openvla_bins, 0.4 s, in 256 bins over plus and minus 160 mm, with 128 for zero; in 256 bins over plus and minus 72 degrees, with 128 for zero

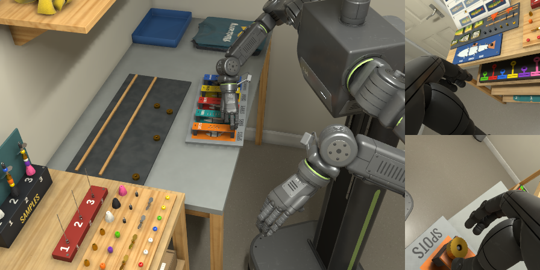R 111 -46 1632, 2 74 67, 4 67 -74, 38, tips 12 14 104, 20 65 106, 5 65 105, -8 34 56, -18 33 51. L 163 170 936, 2 74 67, 91 -29 29, 81, tips 13 10 103, 18 -89 104, 3 -90 105, -11 -90 102, -24 -88 86. Base. Camera 1963, -2 -74 -67

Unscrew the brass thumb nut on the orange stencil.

128 130 130 128 128 128 112 128 131 128 128 127 128 128 126 128 128 128 128 128 128 127 128 128 128 128 128 128 255 128 128 128 128 128 128 128 128 128 128 128 128 128 128 128 128 128 128
